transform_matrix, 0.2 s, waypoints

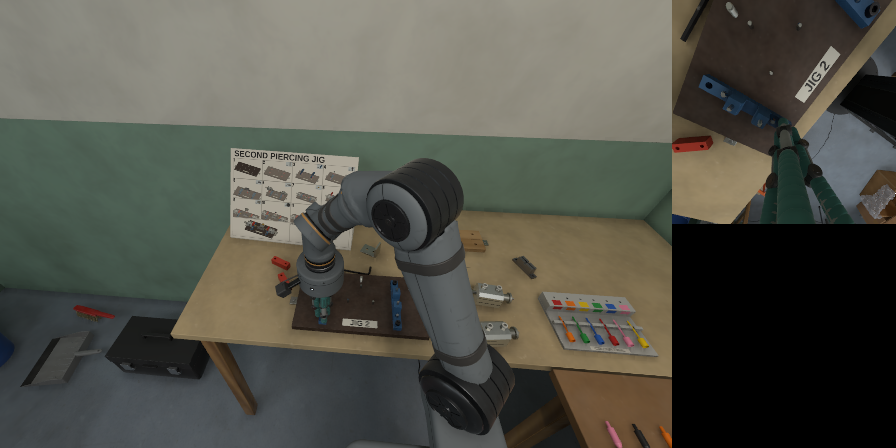R 429 246 49, 0 0 -100, -23 -97 0, 11. Base. Camera 24 176 710, 75 7 -66, 9 -100 0
matrix: 0.972 -0.234 0.000 0.429 -0.234 -0.972 -0.001 0.246 0.000 0.001 -1.000 0.049; gripper: 0.011
base: 0.000 0.000 0.000

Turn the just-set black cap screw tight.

matrix: 0.766 -0.643 0.004 0.430 -0.643 -0.766 -0.003 0.246 0.005 0.000 -1.000 0.050; gripper: 0.000
